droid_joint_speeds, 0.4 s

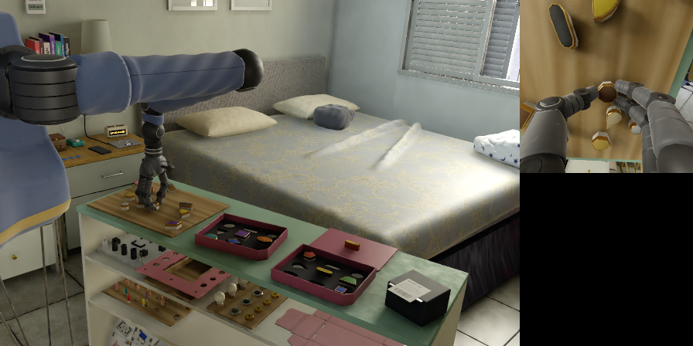R joints 91 15 -113 103 -68 -4 -4, 670 37 36, -1 0 -100, -100 -1 1, 25, tips 0 -24 176, 15 23 178, -15 24 178. Torso joints 781. Base. Camera -597 -1172 798, 80 49 -35, 53 -84 5

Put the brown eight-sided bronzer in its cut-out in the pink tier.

[0.10, 0.08, 0.03, 0.11, -0.04, 0.07, 0.08, 0.93, 0.000, 0.000, 0.000, 0.000, 0.000, 0.000, 0.000, 0.000, 0.000, 0.006, 0.000, 0.000, 0.000]
